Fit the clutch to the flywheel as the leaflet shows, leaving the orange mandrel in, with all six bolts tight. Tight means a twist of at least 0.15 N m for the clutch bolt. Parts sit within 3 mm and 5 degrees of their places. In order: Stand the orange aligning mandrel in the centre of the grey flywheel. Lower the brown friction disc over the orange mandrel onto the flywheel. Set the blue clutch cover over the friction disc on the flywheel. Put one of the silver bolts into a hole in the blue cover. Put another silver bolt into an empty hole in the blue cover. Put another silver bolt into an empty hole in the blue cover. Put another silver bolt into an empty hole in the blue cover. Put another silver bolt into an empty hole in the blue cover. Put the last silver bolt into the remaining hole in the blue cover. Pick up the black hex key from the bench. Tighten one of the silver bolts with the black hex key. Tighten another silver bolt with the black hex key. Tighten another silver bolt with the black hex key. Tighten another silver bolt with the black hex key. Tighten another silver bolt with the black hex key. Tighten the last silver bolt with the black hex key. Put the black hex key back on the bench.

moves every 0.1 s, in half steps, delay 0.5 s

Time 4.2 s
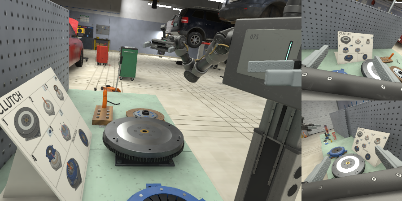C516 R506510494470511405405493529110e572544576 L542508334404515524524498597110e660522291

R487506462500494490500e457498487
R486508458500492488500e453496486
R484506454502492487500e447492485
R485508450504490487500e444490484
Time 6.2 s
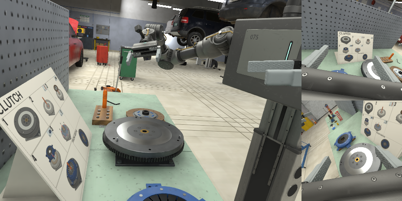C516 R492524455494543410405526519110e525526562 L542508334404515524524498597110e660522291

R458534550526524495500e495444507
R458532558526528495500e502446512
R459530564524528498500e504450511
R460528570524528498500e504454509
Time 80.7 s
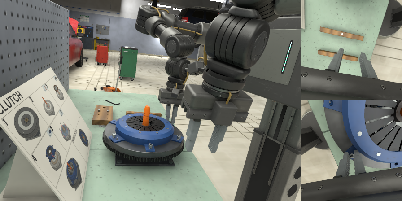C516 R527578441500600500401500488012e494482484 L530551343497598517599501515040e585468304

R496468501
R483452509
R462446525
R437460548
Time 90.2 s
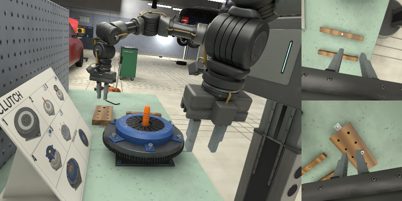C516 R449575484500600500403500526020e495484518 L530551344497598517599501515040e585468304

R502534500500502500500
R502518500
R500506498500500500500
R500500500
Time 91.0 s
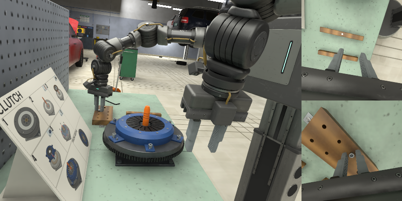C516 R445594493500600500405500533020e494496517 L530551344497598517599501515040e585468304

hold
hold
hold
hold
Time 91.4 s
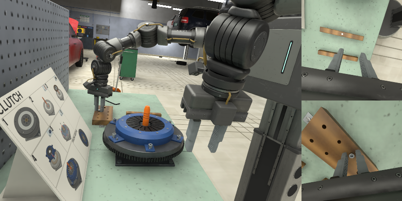C516 R444594492500600500405500532020e494496517 L530551343497598517599501515040e585468304

R502488500
R502470500
R500444500500504500500
R500420500500510500500
R509402494500516500500
R522398484500518500500e510434521
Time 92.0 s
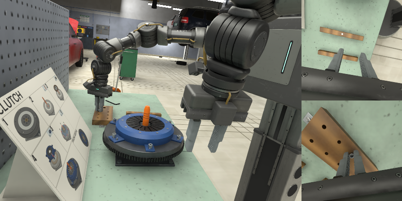C516 R444594492500600500405500532012e494496517 L530551343497598517599501515040e585468304

R545414466500520500500
R570446447500520500500
R586476434500518498500e508470511
R593490429500518498500e504474497
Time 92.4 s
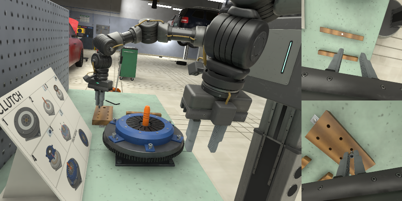C516 R444584492500600500406500535012e495490519 L530551344497598517599501515040e585468304

R595494428500518498500e500482488
R594494426500518498500e498478476
R596494424500518498500e494482467
R594494426500518498500e493486459
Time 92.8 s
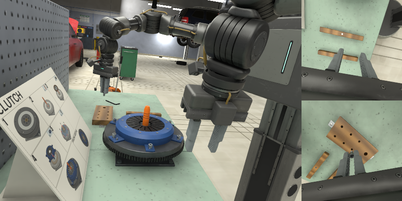C516 R453568486499600500412499547012e497480525 L530551343497598517599501515040e585468304

R594494426500516498500
R593496429500516498500
R577510442500514500500
R552534462500510500500
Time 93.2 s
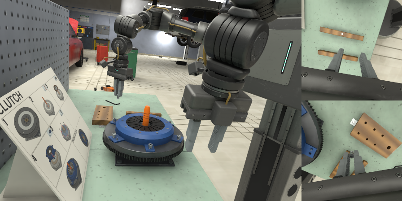C516 R471566472499600500418499558012e497475523 L530551344497598517599501515040e585469304

R525546481
R507542495500502498500
R500528500
hold
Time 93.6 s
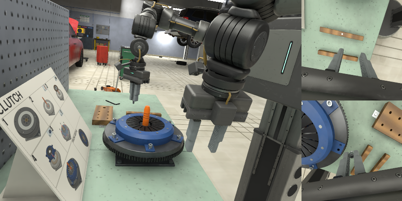C516 R490564457499600500426500567012e496473513 L530551343497598517599501515040e585469304

R500502500
hold
hold
R500506500
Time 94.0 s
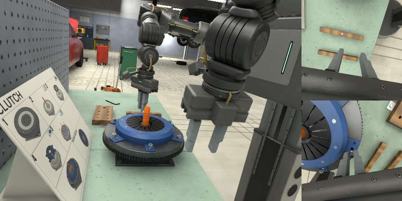C516 R497572452500600500429499570012e494478507 L530551343497598517599501515040e585469304

R500512502
R502516502
R502514500
R500512500
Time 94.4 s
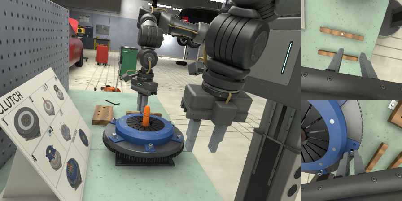C516 R497573452500600500429500570012e494479507 L530551343497598517599501515040e585469304

R500510500
R500508500
R500508500
hold
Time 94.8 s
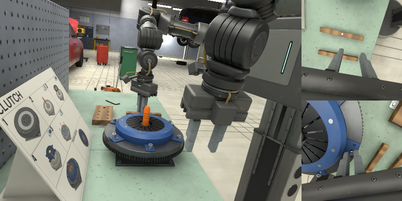C516 R497575452500600500429500570012e493481507 L530551343497598517599501515040e585469304

hold
hold
R500502500500500500510 L500500500500500500486
R500502500500500500508
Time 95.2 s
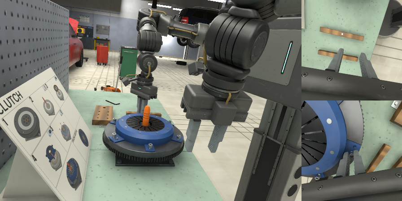C516 R497578452500600500429500570012e493482506 L530551343497598517599501515040e585469304

hold
hold
R502498500 L500498502
R500478500 L499494508500504502500
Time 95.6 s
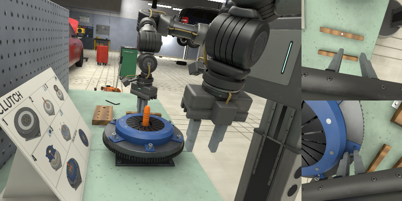C516 R497578452500600500429500570012e493483506 L530551343497598517599501515040e585469304

R499458504500502502500e504466511 L499490518501508506500
R488446524501512504500e509456529 L500484533504514509500
R477450551501522506500 L501478540504518513500
R464470571501530508500 L501472549505522515500
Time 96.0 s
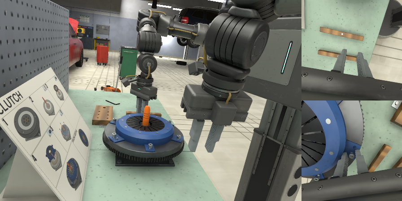C516 R497578452500600500429500570020e493483506 L530551344497598517599501515026e585469304

R458492583502534510500 L498470555505524515500
R455508589504538511500 L498470557507524515500
R455510589504538511500 L498470557507524517500
R455508587504538511500e519504562 L500470555507524517500
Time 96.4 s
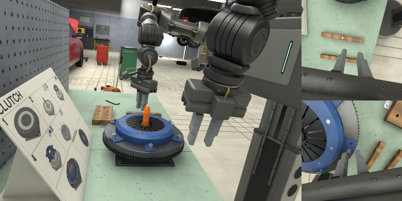C516 R496570455498600501433498574020e494478509 L530549348493598519600505509026e586468304

R456504585504538511500 L502470555507526517500
R457504587504538511500 L502470555507526515500
R459508589504538511500 L500470557507524515500e497486507
R455510589502538514500 L498470557505524517500
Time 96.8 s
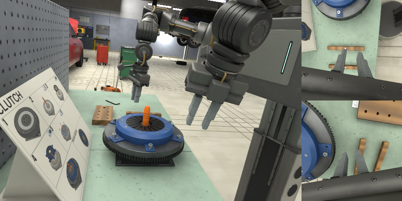C516 R487569472492600503453493588020e497476523 L529543359486596524598516493026e586466304

R457510589502538514500 L500470555504524520500
R459510589502538512500 L500470555502522520500
R459512587502536512500 L499470553502522520500
R456514585500536514500e523514540 L500470555502522520500
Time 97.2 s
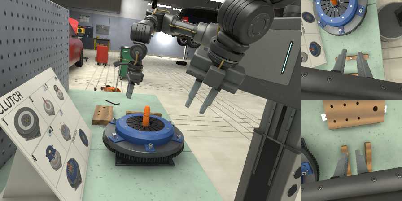C516 R478570489486599509478488597020e501478535 L529537370480593532593528477026e587465304

R457518587499536516500e523512537 L500470555502522522500
R456518585499536516500 L500468555502522522500
R458522585499536516500 L500468555502522520500
R458522585497536517500 L500468555502522520500
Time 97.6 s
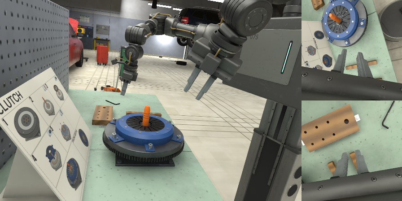C516 R470572507481597514506486599020e506481545 L529531381474589537584540463026e585462306

R458522585497536519500 L500470555502520520500
R460522582497534519500 L501472551502520520500
R463520576499532516500 L502476544501518518500
R470516562498526513500 L500480533500514514500
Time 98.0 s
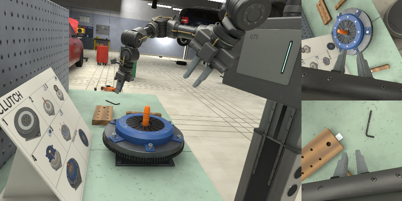C516 R461576524475595519531489594020e511484553 L529524392467584542570552451026e583460309

R477510543499518508500 L500486524502510510500
R487504521499510506500 L500492512
R495502507
hold
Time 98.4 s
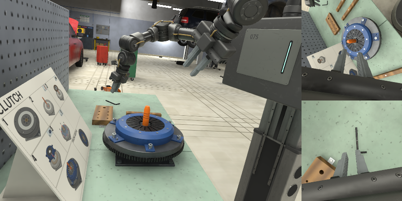C516 R453581541469592524554496584020e514488559 L529518403462579548555561443026e580458313

L502500500
Le503492504
hold
hold
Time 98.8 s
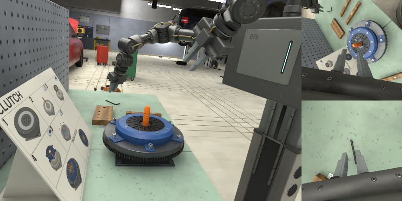C516 R449583549468591527564500577020e515491560 L529516407460577550548564440026e578457314

hold
R495516505
R490536510
R484554515
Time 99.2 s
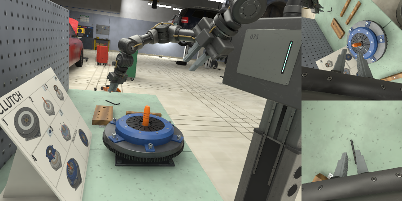C516 R449583549467590527564500577020e516491560 L529516407460577551548564440026e578457314

R481558518
R483552517
R486542513
R489532508
R493524507
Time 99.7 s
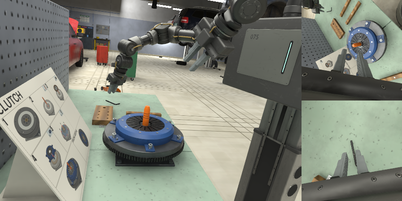C516 R448586550467591527564500577020e515492559 L529516407460577551548564440026e579456315

R494514503
hold
R500500500
hold
